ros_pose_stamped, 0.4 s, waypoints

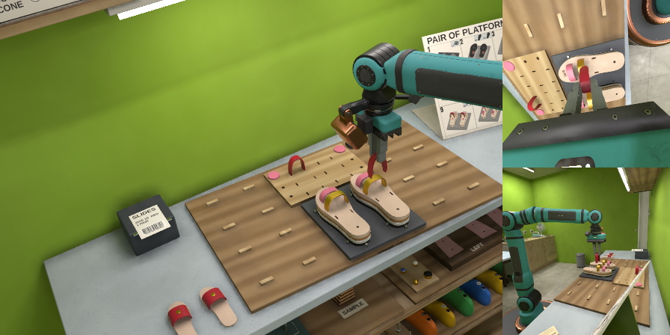R 600 -16 994, 0 0 -100, -94 35 0, 17. Camera 15 870 1746, 62 -53 -58, -71 -69 -13
pose: {position: {x: 0.5998, y: -0.0161, z: 0.9944}, orientation: {x: -0.571, y: 0.821, z: -0.002, w: 0.001}}
gripper: {position: 0.0173}

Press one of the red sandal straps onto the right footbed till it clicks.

pose: {position: {x: 0.5751, y: -0.0073, z: 0.9477}, orientation: {x: -0.571, y: 0.821, z: -0.001, w: 0.000}}
gripper: {position: 0.0001}
